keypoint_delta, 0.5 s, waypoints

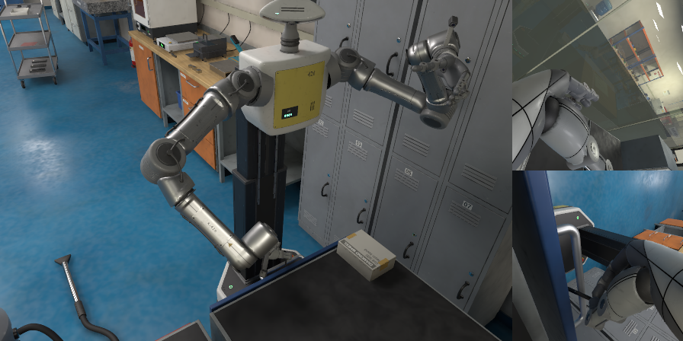R 101 917 904, 75 60 29, -62 45 65, 0, tips 18 41 123, 20 56 123, 7 48 68, -11 47 60. L 451 346 948, -79 4 -61, -59 -32 74, 104, tips 9 10 133, 25 -112 135, 7 -113 135, -11 -113 131. Camera 1042, 0 55 84, 100 -1 0

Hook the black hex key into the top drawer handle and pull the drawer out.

R495501508502498496496502502t502515493i502493496m500500500r500500500 L500500499
